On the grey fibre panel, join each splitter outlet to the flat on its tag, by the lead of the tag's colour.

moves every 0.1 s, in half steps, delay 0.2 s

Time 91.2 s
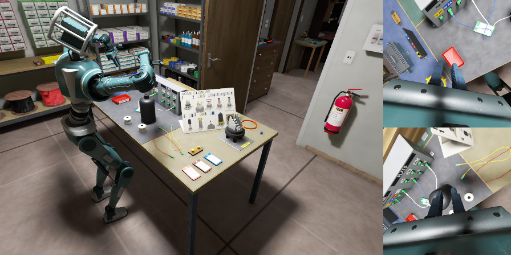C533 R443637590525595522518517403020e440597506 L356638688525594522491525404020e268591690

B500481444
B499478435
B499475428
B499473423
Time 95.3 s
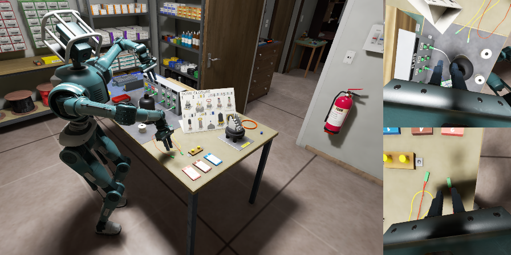C533 R470705510529594482448500415020e428616460 L437638612533594501432525431020e371592670

R500502500
R501508498
R502518494
R505532488500502500500
R506540487
R508540488
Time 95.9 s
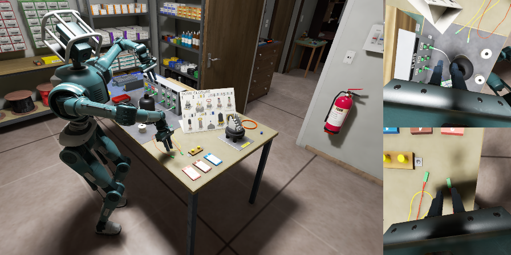C533 R470706510529594482448500415020e428617460 L437638612533594501432525431020e371592670

R508534491
R505524494
R504514498
R503506500
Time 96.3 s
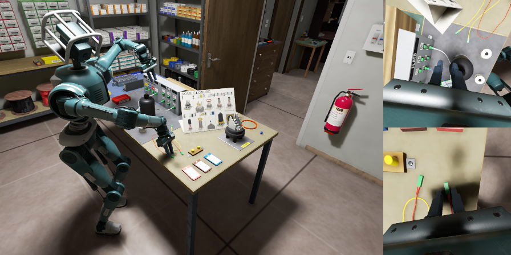C533 R472714507529594482447500415020e428622460 L437638612533594501432525431020e371592670

hold
hold
R500500500500500500480
hold
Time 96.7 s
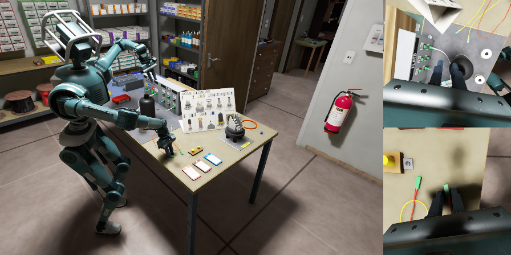C533 R472716507529594482447500415020e428624461 L437638612533594501432525431020e371592670

hold
hold
hold
hold
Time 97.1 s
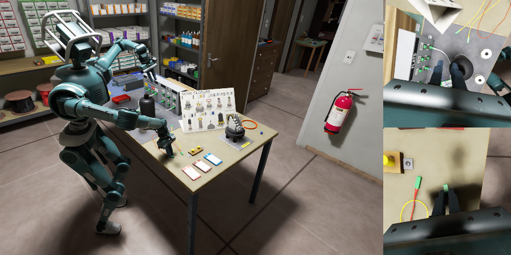C533 R472716507529594482447500415008e428624461 L437638612533594501432525431020e371592670

R498490499 L505508491
R494480495 L511516478497502500500
R482466484 L522530458494506500500
R465456473e484464460 L531540442493506502500
R447444457e474452441 L539556423490508502500
R433440446e462452428 L548566407487510502500
